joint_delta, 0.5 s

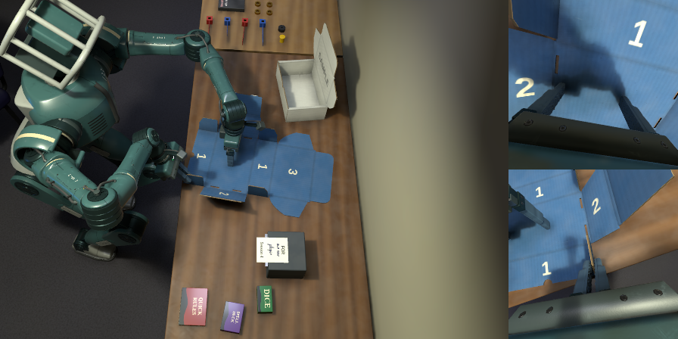R joints 116 35 -115 134 -114 73 -77, 407 -108 43, 53 1 -85, 2 -100 0, 8. L joints 90 15 -89 74 -90 90 -120, 527 45 15, 1 0 -100, 2 -100 0, 100. Torso joints 190. Base. Camera 679 -853 1374, -4 52 -85, 98 18 6

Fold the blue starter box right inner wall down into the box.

R506504515456583487429497 L486500493497494486497501 T499
